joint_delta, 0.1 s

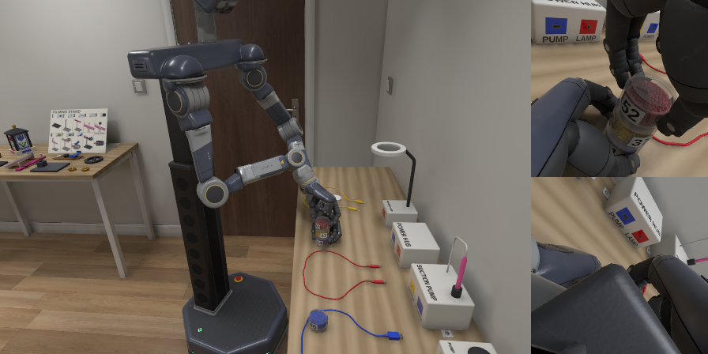R joints 12 16 -59 87 -24 -76 34, 464 -54 93, 6 -34 -94, 98 17 0, 42, tips 15 15 125, 24 72 126, 6 73 125, -10 43 56, -22 42 51. L joints 39 32 -108 60 42 7 62, 463 -54 21, -2 -81 -58, -100 2 0, 43, tips 15 -17 124, 24 -74 125, 8 -75 125, -10 -43 56, -22 -42 51. Torso joints 718. Base. Camera 731 -1014 729, -41 81 -42, 90 43 -5

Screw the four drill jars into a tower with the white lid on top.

R339603578380521323761485t502531493i498486497m500486496r500500500l500500500 L545436547514474468446485t502471493i498515497m499514496r500500500l501500500 B500500500
